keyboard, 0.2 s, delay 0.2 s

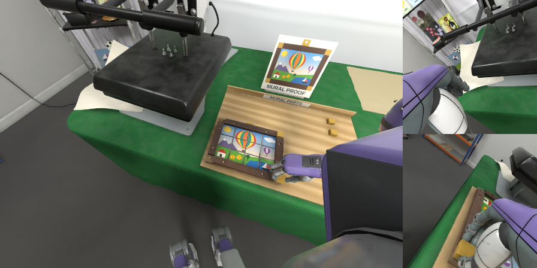R 266 470 136, -4 100 1, -94 -4 35, 23, tips 15 28 124, 24 66 125, 6 66 125, -10 43 55. L -303 113 120, 0 100 0, 28 0 -96, 96, tips 15 12 123, 21 -106 124, 4 -106 125, -13 -107 122. Base. Head -16 57. Camera 520, 0 84 55, 100 0 0

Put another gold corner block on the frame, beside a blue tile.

R> f3 x14 thumb -1 -1 0 ring 0 -1 1
